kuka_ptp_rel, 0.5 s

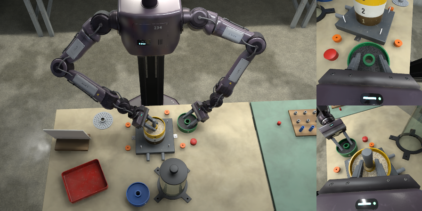R joints 32 49 -71 110 -28 -10 -137, 403 5 126, 23 73 -64, 95 -30 0, 32. L joints 51 70 -117 102 3 17 -142, 329 190 33, 24 -73 -65, -95 -31 0, 51. Torso joints 809. Base. Camera 1251 -11 1643, -54 2 -84, 4 100 0

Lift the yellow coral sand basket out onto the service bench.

R: PTP_REL {A1 5.68, A2 4.05, A3 4.86, A4 10.73, A5 -8.77, A6 -2.60, A7 11.64}
R: GRIP(0.0)
L: PTP_REL {A1 5.00, A2 8.02, A3 1.98, A4 9.56, A5 -7.20, A6 -1.75, A7 -0.18}
